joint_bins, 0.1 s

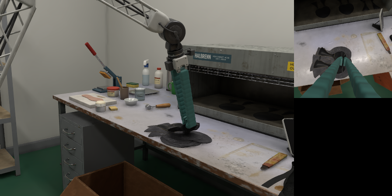R joints 21 21 96 9 46 -11, 912 -281 846, 31 0 -95, -26 -96 -9, 2. Torso joints 163. Camera -41 -1130 1244, 62 75 -23, 77 -64 2

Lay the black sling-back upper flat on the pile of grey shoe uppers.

130 129 130 129 125 125 0 128
